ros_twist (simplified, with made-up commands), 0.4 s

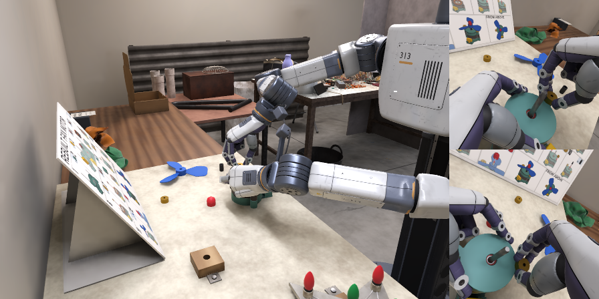R 581 -151 82, 1 1 -100, 93 -35 0, 11, tips 12 34 123, 24 56 125, 4 64 125, -10 43 56, -22 42 51. L 590 -102 61, -40 -71 -58, -87 50 0, 80, tips 15 2 126, 24 -94 127, 6 -91 125, -10 -43 56, -22 -42 51. Base. Camera 942 578 462, -36 -85 -38, -92 40 -2

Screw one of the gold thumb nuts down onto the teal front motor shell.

right_twist: {linear: {x: 0.000, y: 0.003, z: -0.001}, angular: {x: 0.01, y: -0.01, z: 0.01}}
right_gripper: {position: 0.000}
right_thumb: {thumb_x: 0.000, thumb_y: 0.000, thumb_z: 0.000}
right_index: {index_x: 0.000, index_y: 0.000, index_z: 0.000}
right_middle: {middle_x: 0.000, middle_y: 0.000, middle_z: 0.000}
right_ring: {ring_x: 0.000, ring_y: 0.000, ring_z: 0.000}
right_little: {little_x: 0.000, little_y: 0.000, little_z: 0.000}
left_twist: {linear: {x: 0.000, y: 0.000, z: 0.000}, angular: {x: 0.00, y: 0.00, z: 0.00}}
left_gripper: {position: 0.065}
left_thumb: {thumb_x: 0.000, thumb_y: 0.000, thumb_z: 0.000}
left_index: {index_x: 0.000, index_y: 0.000, index_z: 0.000}
left_middle: {middle_x: 0.000, middle_y: 0.000, middle_z: 0.000}
left_ring: {ring_x: 0.000, ring_y: 0.000, ring_z: 0.000}
left_little: {little_x: 0.000, little_y: 0.000, little_z: 0.000}
cmd_vel: {linear: {x: 0.000, y: 0.000}, angular: {z: 0.000}}
